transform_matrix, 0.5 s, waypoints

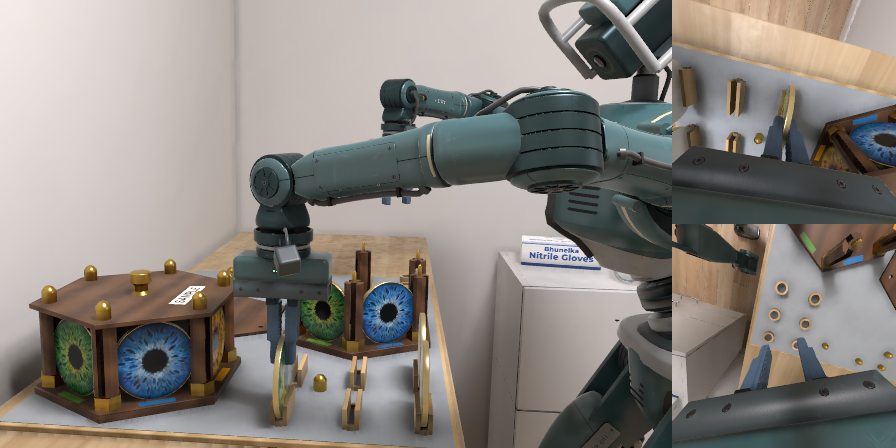R 388 -292 205, -1 0 -100, 90 44 0, 36. L 554 292 89, 0 0 -100, 100 -7 0, 6. Base. Camera 467 1045 373, 3 -99 -17, -100 -4 1
right matrix: -0.443 0.896 -0.005 0.388 0.896 0.443 0.005 -0.292 0.006 -0.003 -1.000 0.205; gripper: 0.036
left matrix: 0.068 0.998 0.002 0.554 0.998 -0.068 0.001 0.292 0.001 0.002 -1.000 0.089; gripper: 0.006
base: 0.000 0.000 0.000

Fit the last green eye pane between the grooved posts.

right matrix: -0.443 0.896 -0.005 0.388 0.896 0.443 0.005 -0.292 0.007 -0.003 -1.000 0.205
left matrix: 0.047 0.999 0.001 0.551 0.999 -0.047 0.003 0.281 0.003 0.001 -1.000 0.196; gripper: 0.000
